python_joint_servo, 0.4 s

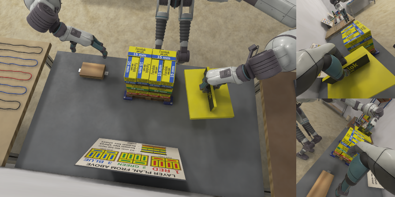R joints 127 91 -79 111 128 -86 -63, 524 -454 247, 0 0 -100, 7 100 0, 119, tips 21 -21 148, 30 136 150, 6 137 151. L joints 127 52 -78 105 115 -72 -34, 684 125 258, 1 0 -100, -5 100 0, 6, tips 21 -42 153, 28 -69 154, 6 -68 154. Torso joints 314. Camera 1075 -135 1037, -38 -2 -93, -6 100 1
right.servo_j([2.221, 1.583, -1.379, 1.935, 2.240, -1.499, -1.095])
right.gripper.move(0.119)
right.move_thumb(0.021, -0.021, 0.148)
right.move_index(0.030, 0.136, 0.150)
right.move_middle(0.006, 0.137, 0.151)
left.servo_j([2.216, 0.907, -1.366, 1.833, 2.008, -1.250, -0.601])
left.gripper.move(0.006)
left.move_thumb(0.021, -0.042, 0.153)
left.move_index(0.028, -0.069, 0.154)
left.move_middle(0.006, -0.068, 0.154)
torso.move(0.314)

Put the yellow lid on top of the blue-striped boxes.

right.servo_j([2.225, 1.583, -1.378, 1.934, 2.240, -1.502, -1.094])
right.move_index(0.030, 0.136, 0.149)
right.move_middle(0.006, 0.136, 0.151)
left.servo_j([2.346, 0.870, -1.356, 1.863, 1.982, -1.252, -0.320])
left.gripper.move(0.000)
left.move_thumb(0.025, -0.071, 0.141)
left.move_index(0.029, -0.050, 0.147)
left.move_middle(0.007, -0.058, 0.150)
torso.move(0.312)
